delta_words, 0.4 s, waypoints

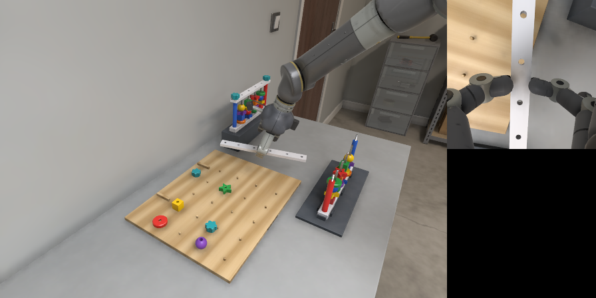R 133 502 826, -25 95 19, 33 -10 94, 18, tips 0 -23 158, 30 106 171, 0 19 160, -30 96 175. Base. Camera 595, 0 52 85, 100 -1 0

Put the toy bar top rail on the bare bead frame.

R right 30 up 23 near 15 ccw 13 close 15t500506497i500496502m500491496r500500500 B500500500
